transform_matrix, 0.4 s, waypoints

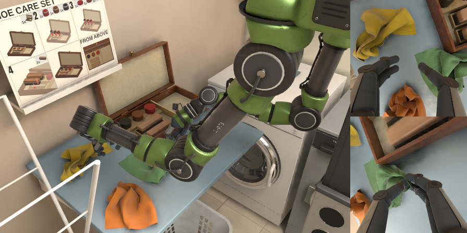R 522 33 945, 33 22 -92, -26 -91 -31, 0, tips 0 -5 145, 12 2 146, -12 3 147. L 619 262 993, 33 -17 -93, -47 -88 0, 39, tips 0 29 146, 12 -28 147, -12 -28 147. Base. Camera -179 808 1815, 53 -61 -59, -75 -66 -1
right matrix: 0.907 -0.260 0.330 0.522 -0.342 -0.914 0.220 0.033 0.244 -0.313 -0.918 0.945; gripper: 0.000; thumb: 0.000 -0.005 0.145; index: 0.012 0.002 0.146; middle: -0.012 0.003 0.147
left matrix: 0.821 -0.467 0.329 0.619 -0.433 -0.884 -0.174 0.262 0.372 0.000 -0.928 0.993; gripper: 0.039; thumb: 0.000 0.029 0.146; index: 0.012 -0.028 0.147; middle: -0.012 -0.028 0.147
base: 0.000 0.000 0.000

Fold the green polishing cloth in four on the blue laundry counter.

right matrix: 0.916 -0.214 0.340 0.523 -0.281 -0.946 0.163 0.021 0.287 -0.245 -0.926 0.952; thumb: 0.000 0.026 0.124; index: 0.012 -0.021 0.133; middle: -0.012 -0.024 0.131
left matrix: 0.821 -0.467 0.329 0.619 -0.433 -0.884 -0.173 0.262 0.372 0.000 -0.928 0.993; gripper: 0.040
